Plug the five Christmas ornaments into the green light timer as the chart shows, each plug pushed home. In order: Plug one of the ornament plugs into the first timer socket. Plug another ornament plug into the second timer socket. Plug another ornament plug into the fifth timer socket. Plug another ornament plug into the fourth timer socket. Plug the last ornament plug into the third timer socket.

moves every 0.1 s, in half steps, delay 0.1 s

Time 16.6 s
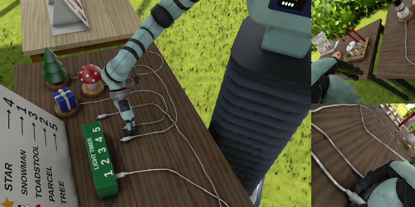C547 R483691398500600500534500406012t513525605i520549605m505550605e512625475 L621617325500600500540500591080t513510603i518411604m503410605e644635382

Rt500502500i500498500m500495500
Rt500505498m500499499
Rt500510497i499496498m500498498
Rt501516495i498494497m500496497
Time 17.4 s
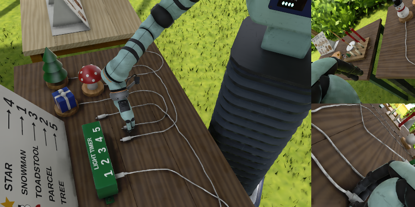C547 R484691398500600500534500406008t513527604i520547605m506548605e512625475 L621617325500600500540500591080t513510603i518411604m503410605e644635382

R504466471
R506464455
R507476435e490504454
R509488419
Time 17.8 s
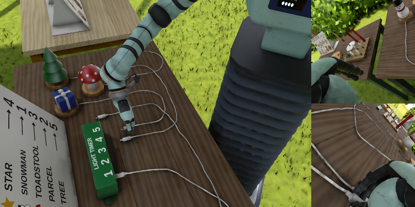C547 R484684390500600500534500406008t513527604i520547605m506548605e509625469 L621617325500600500540500591080t513510603i518411604m503410605e644635382

R509496414
R509498414
R507498420
R507498430
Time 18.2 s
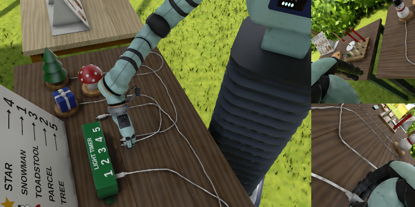C547 R486683370501600500534500406008t513527604i520547605m506548605e508625452 L621617325500600500540500591080t513510603i518411604m503410605e644635382

R506498446498500501500
R505498463
R504498480
hold
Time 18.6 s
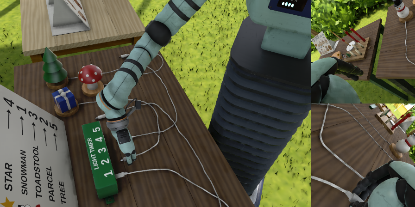C547 R487683359501600500534500406008t513527604i520547605m506548605e508624443 L621617325500600500540500591080t513510603i518411604m503410605e644635382

hold
Rt503514496
R500502500
R492502497500504500500
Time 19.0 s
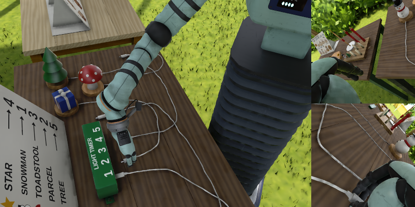C547 R487683359500600500534500406008t513527605i520547605m506548605e508624443 L621617325500600500540500591080t513510603i518411604m503410605e644635382

R484500494501508502500
R481500493501508502500
R480502494500506500500
R482500495
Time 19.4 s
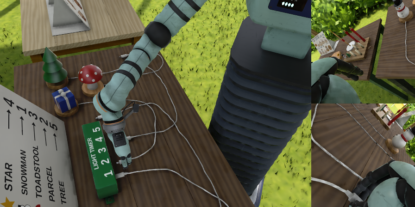C547 R482683357500600500529500404008t513527605i520548605m506548605e507623440 L621617325500600500540500591080t513510603i518411604m503410605e644635382

R487500495
R489500496501498502500
R490500498501496502500
R492502502
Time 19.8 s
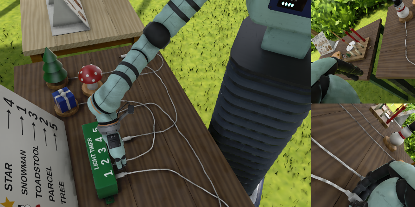C547 R479683356500600500530500405008t514527605i520548605m506549605e507622437 L621617325500600500540500591080t513510603i518411604m503410605e644635382

R492502502498496501500
hold
hold
Rt500513496m498493497
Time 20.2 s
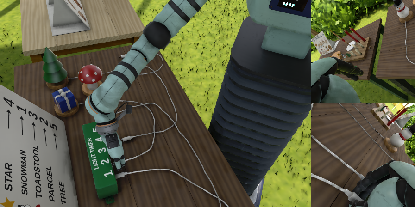C547 R479683356500600500532500405008t514528605i520548605m506549605e506621436 L621617325500600500540500591080t513510603i518411604m503410605e644635382

hold
R496500502t500516494i499491497m499492496
R495500503t501522491i498488496m499489495
R490500502501498502500t501523490i497488495m499488494
R487500500t501523490i497487495
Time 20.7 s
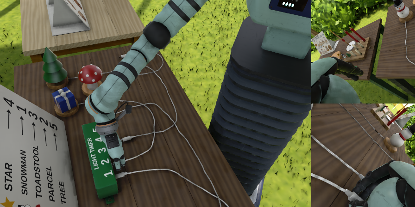C547 R478683356500600500532500405007t514529604i521548606m505549605e506621436 L621617325500600500540500591080t513510603i518411604m503410605e644635382

R483502501m500487494
R480502500
R481500498
Rt498522491m500486493
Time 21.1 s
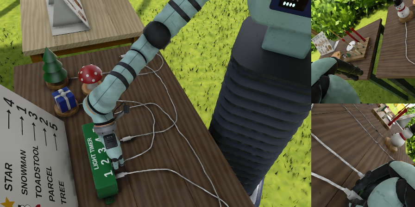C547 R477683356500600500533500406007t516529604i523548606m505550606e506619434 L622617325500600500540500591080t513510603i518411604m503410605e644635382

hold
hold
R490502502
hold
R493502503t497516494i496489496m498490495
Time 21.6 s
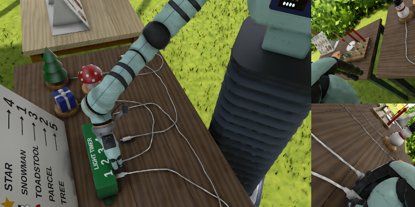C547 R476683356500600500533500406007t516529604i523549606m507549606e506619433 L622617325500600500540500591080t513510603i518411604m503410605e644635382

R497502503500500500500t499506499i498496499m499496499
R503502503t500499500i500501500m500501500
R503502503t500499500i500501500m500501500
R503500503t500499499i500502499m500502499
